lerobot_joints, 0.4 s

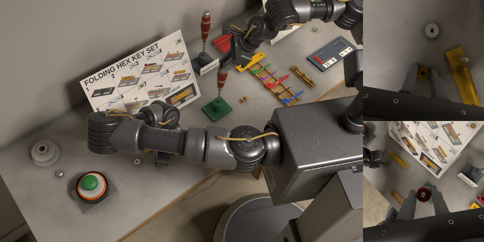R joints 103 -10 -84 87 -67 3 -69, 457 206 286, 9 49 -87, 98 -18 0, 30. L joints 93 74 -131 135 -70 -34 48, 273 477 14, 3 21 -98, 98 -18 0, 25. Torso joints 715. Camera -362 518 1359, 50 -10 -86, -19 -98 0
{"right_j1.pos": 103.2, "right_j2.pos": -9.7, "right_j3.pos": -83.5, "right_j4.pos": 86.6, "right_j5.pos": -66.7, "right_j6.pos": 2.8, "right_j7.pos": -69.2, "right_grip.pos": 27, "left_j1.pos": 92.8, "left_j2.pos": 73.7, "left_j3.pos": -131.4, "left_j4.pos": 134.6, "left_j5.pos": -69.9, "left_j6.pos": -33.8, "left_j7.pos": 48.5, "left_grip.pos": 22, "t1.pos": 714.6}

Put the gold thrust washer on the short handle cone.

{"right_j1.pos": 103.2, "right_j2.pos": -9.7, "right_j3.pos": -83.6, "right_j4.pos": 86.5, "right_j5.pos": -66.6, "right_j6.pos": 2.8, "right_j7.pos": -69.3, "right_grip.pos": 50, "left_j1.pos": 92.8, "left_j2.pos": 73.7, "left_j3.pos": -131.4, "left_j4.pos": 134.6, "left_j5.pos": -69.9, "left_j6.pos": -33.8, "left_j7.pos": 48.5, "left_grip.pos": 0, "t1.pos": 714.6}
